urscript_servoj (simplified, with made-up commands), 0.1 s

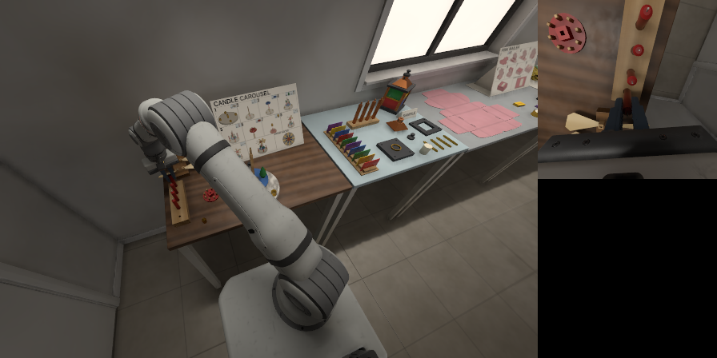R joints -29 50 76 0 54 12, 634 313 89, 0 0 -100, -28 96 0, 13. Torso joints 522. Base. Camera -5 123 728, 59 -22 -78, -36 -93 0
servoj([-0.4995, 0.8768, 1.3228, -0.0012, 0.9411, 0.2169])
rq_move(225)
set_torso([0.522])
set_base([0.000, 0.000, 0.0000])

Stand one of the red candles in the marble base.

servoj([-0.4961, 0.8418, 1.3233, -0.0007, 0.9765, 0.2134])
rq_move(237)
set_base([0.000, 0.000, 0.0001])
